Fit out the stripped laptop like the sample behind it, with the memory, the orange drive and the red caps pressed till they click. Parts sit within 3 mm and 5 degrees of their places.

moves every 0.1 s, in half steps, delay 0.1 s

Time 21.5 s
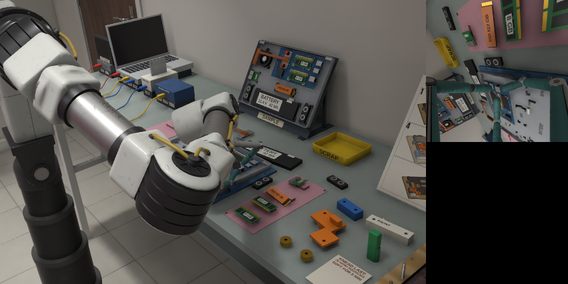C528 R507661510542573553409536522024t500481668i516509668m484509668e478591384

R545498404482588524500t500494500i506503500m494503500e504510510
R548506410477580547500t500497500i503501500m498501500
R548510418474568564500t500495500i505503500m495503500
R544512428475560576500i502502500m498502500
R541510437473554580500t500495500i504503500m496503500
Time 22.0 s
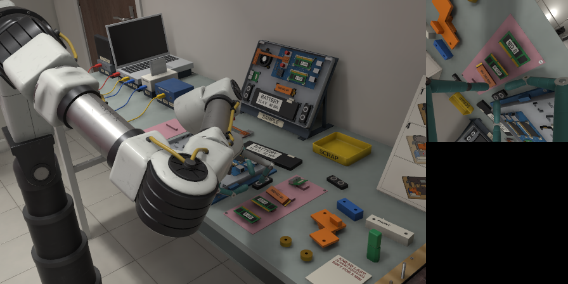C528 R516663492541588522423521560038t500474668i522513668m478513668e479593386

R537512447473548574500t500497500i502501500
R527518460477538561500t500498500i503501500m497501500
R516522471481528543500t500499500
R507516484488516524500
hold
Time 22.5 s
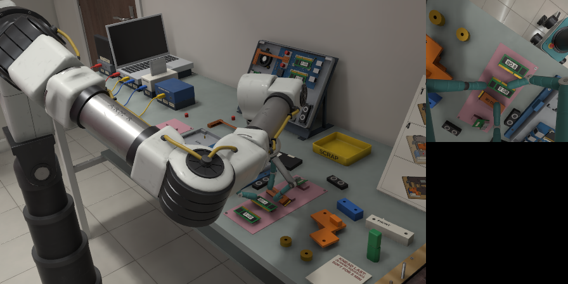C528 R520668480501600501439500579047t500470668i526515668m474515668e485597397

R499502499
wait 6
R496496502
hold
hold
hold
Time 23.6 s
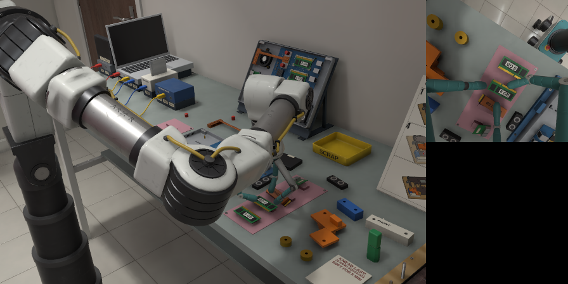C528 R520669480500600500439500580047t500470668i526515668m474515668e486597398

R500512503
R502526504
R500538506501500501500
R500536503
R497526503
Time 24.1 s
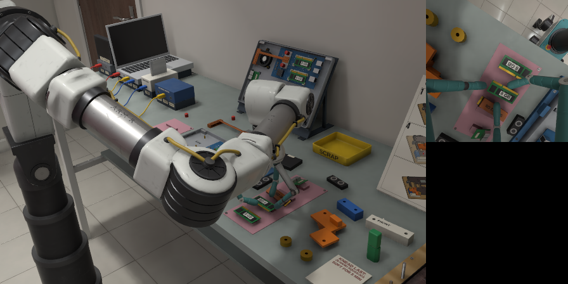C528 R520673481500600500439500580047t500470668i526515668m474515668e485599399

hold
hold
hold
hold
Rt500505500i496498500m504498500
Rt500511500i491495500m509495500
